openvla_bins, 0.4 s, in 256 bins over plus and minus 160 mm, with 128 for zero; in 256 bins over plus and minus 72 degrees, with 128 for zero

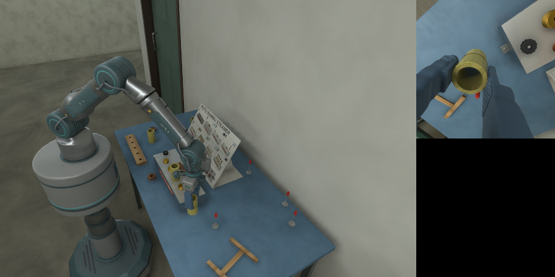R -56 251 1088, 0 81 59, 37 -55 75, 42. Base. Camera 1009, 1 -80 -60

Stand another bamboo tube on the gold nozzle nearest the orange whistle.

101 71 166 128 127 127 92 128 128 128
